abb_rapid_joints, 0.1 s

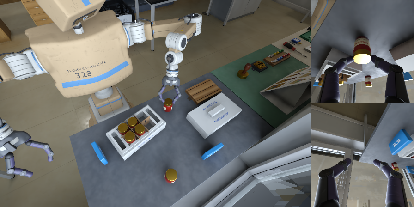R joints 133 64 -106 127 -73 0 49, 439 -326 174, 55 15 -82, -26 97 0, 55, tips 0 -36 146, 0 35 146. L joints 111 64 -96 133 -71 -1 33, 378 277 79, 34 -25 -91, 61 79 0, 40, tips 0 29 145, 0 -28 146. Torso joints 408. Base. Camera 750 -44 741, -49 31 -82, 51 86 2
T_ROB_R: MoveAbsJ [133.1,64.4,-105.8,126.7,-72.6,0.1,48.8], vmax, fine, tool0;
T_ROB_R: g_MoveTo 54.8;
T_ROB_R: Set_thumb [0.0,-36.1,146.1];
T_ROB_R: Set_index [0.0,35.3,146.5];
T_ROB_L: MoveAbsJ [111.2,64.2,-96.3,133.5,-70.9,-1.1,33.3], vmax, fine, tool0;
T_ROB_L: g_MoveTo 39.5;
T_ROB_L: Set_thumb [0.0,28.5,145.4];
T_ROB_L: Set_index [0.0,-27.6,145.9];
Set_torso [407.6];
Set_base [0.0,0.0,0.0];

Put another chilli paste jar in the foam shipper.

T_ROB_R: MoveAbsJ [133.1,64.4,-105.8,126.8,-72.6,0.1,48.8], vmax, fine, tool0;
T_ROB_R: g_MoveTo 55.4;
T_ROB_R: Set_thumb [0.0,-36.4,146.1];
T_ROB_R: Set_index [0.0,36.0,146.5];
T_ROB_L: MoveAbsJ [113.5,63.8,-94.9,133.5,-72.7,1.7,34.5], vmax, fine, tool0;
T_ROB_L: g_MoveTo 24.8;
T_ROB_L: Set_thumb [0.0,10.5,140.4];
T_ROB_L: Set_index [0.0,-0.6,136.9];
Set_base [0.1,0.0,0.0];
